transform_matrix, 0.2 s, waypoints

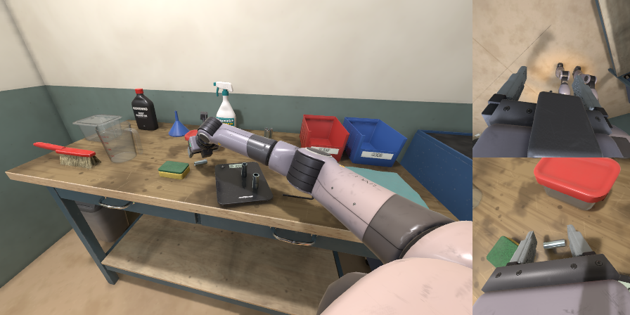R 747 -263 957, 73 -5 -68, -9 -100 -2, 62. L 484 369 1061, 0 0 -100, 0 -100 0, 94. Camera 135 -48 1290, 74 -46 -49, -53 -85 0
right matrix: 0.672 -0.091 0.735 0.747 -0.077 -0.996 -0.053 -0.263 0.736 -0.021 -0.676 0.957; gripper: 0.062
left matrix: 1.000 0.000 -0.001 0.484 0.000 -1.000 -0.001 0.369 -0.001 0.001 -1.000 1.061; gripper: 0.094

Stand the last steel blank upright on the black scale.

right matrix: 0.669 -0.087 0.738 0.747 -0.073 -0.996 -0.051 -0.262 0.740 -0.020 -0.672 0.954
